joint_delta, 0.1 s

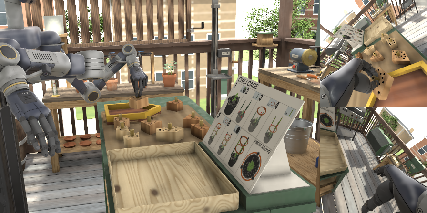R joints 13 97 76 104 -61 -92 -75, 323 -574 249, 3 -3 -100, 78 -63 5, 96, tips 15 -12 123, 21 106 124, 4 106 125, -13 107 122, -28 104 102. L joints 55 49 -25 85 69 -115 -61, 454 353 152, 3 -4 -100, -45 89 -4, 8, tips 15 -36 124, 24 -59 125, 7 -59 126, -10 -43 56, -22 -42 51. Torso joints 585. Base. Camera 657 -1353 559, -5 96 -27, 100 4 -3

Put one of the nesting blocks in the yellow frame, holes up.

R500500500500500501500500 L632549311522687495425492t500488496i499505499m500507497r500500500l500500500
